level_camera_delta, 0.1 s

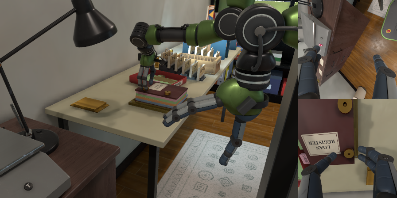R 6 385 1085, 0 100 0, -44 0 -90, 52, tips 0 -35 145, 12 34 146, -12 34 147. L 109 273 448, -59 81 6, 81 59 -6, 126, tips 0 75 145, 12 -74 147, -12 -74 147. Base. Camera 1286, 1 39 92, 100 -3 0

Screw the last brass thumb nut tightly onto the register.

R510468500500500500507t500497500i500504500m500504500 L500500500 B500500500
